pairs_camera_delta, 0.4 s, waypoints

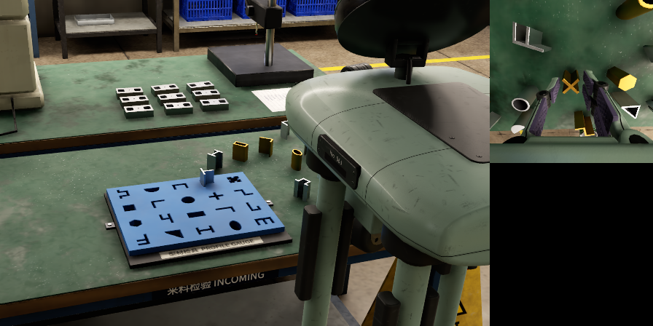R 281 -3 1870, -5 90 44, -29 -43 85, 41. Base. Camera 851, 4 -90 -44

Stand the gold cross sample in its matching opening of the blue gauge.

position x=+0 y=+8 z=+4 rotation rx=+0.1 ry=+0.0 rz=+0.0 grip=-9 | base forward=+0 left=+0 turn_left=+0.0
